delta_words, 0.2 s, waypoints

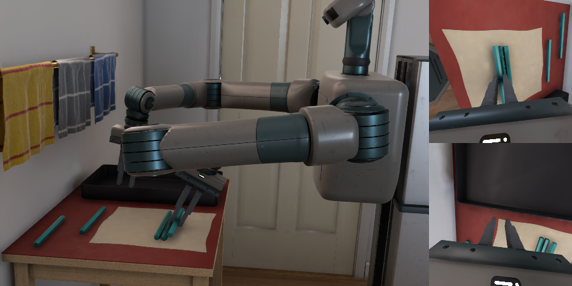R -257 462 1410, -17 98 2, 98 17 -10, 27. L -84 512 1247, -44 90 5, -89 -44 10, 15. Base. Camera 539, 1 23 97, 100 -3 0

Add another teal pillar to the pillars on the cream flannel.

R right 0 L down 4 close 5 B500500500
